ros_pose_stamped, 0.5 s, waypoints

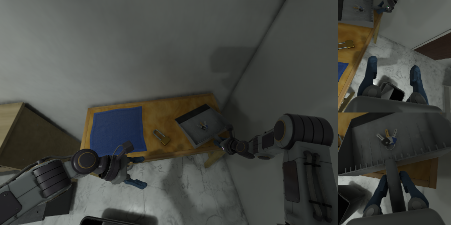R 403 -357 722, 59 12 -80, 20 -98 0, 21. L 336 38 936, -22 -69 -69, -97 10 21, 72. Base. Camera 226 -22 1432, 51 -17 -84, -32 -95 0
right_pose: {position: {x: 0.4035, y: -0.3569, z: 0.7219}, orientation: {x: -0.943, y: -0.097, z: -0.315, w: 0.032}}
right_gripper: {position: 0.0210}
left_pose: {position: {x: 0.3358, y: 0.0378, z: 0.9356}, orientation: {x: 0.644, y: -0.655, z: 0.185, w: 0.349}}
left_gripper: {position: 0.0720}
base: {forward: 0.0000, left: 0.0000, turn_left: 0.000}

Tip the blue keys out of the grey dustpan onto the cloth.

right_pose: {position: {x: 0.3830, y: -0.3493, z: 0.7274}, orientation: {x: -0.944, y: -0.082, z: -0.318, w: 0.027}}
right_gripper: {position: 0.0000}
left_pose: {position: {x: 0.3360, y: 0.0376, z: 0.9360}, orientation: {x: 0.644, y: -0.655, z: 0.185, w: 0.349}}
base: {forward: 0.0000, left: 0.0002, turn_left: 0.000}
